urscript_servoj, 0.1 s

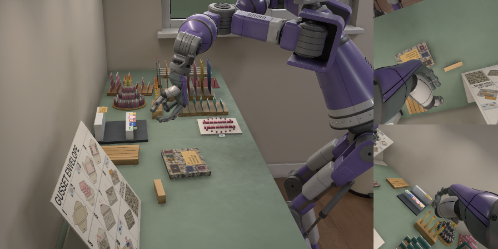R joints 138 55 -115 117 64 -25 39, 541 -78 272, 25 23 -94, 68 64 34, 0, tips 33 78 94, 28 110 121, 5 40 64, -10 38 59. L joints 127 -11 97 105 -82 -70 128, 457 535 234, 59 59 -55, 39 39 84, 23, tips 15 -28 124, 24 -66 125, 7 -66 125, -10 -41 66. Torso joints 414. Base. Camera -92 1741 730, 33 -87 -37, -94 -35 -1
servoj([2.4115, 0.9528, -2.0040, 2.0467, 1.1175, -0.4425, 0.6871]) # right
rq_move(255) # right
set_thumb([0.033, 0.078, 0.094]) # right
set_index([0.028, 0.110, 0.121]) # right
set_middle([0.005, 0.040, 0.064]) # right
set_ring([-0.010, 0.038, 0.059]) # right
servoj([2.2135, -0.1924, 1.6967, 1.8281, -1.4288, -1.2161, 2.2411]) # left
rq_move(194) # left
set_thumb([0.015, -0.028, 0.124]) # left
set_index([0.024, -0.066, 0.125]) # left
set_middle([0.007, -0.066, 0.125]) # left
set_ring([-0.010, -0.041, 0.066]) # left
set_torso([0.414])
set_base([0.000, 0.000, 0.0000])

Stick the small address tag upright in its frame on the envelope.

servoj([2.4121, 0.9548, -2.0056, 2.0459, 1.1209, -0.4396, 0.6830]) # right
set_thumb([0.033, 0.078, 0.095]) # right
set_index([0.028, 0.109, 0.122]) # right
servoj([2.2138, -0.1956, 1.6961, 1.8297, -1.4298, -1.2155, 2.2428]) # left
rq_move(195) # left
set_base([0.013, -0.024, -0.0324])
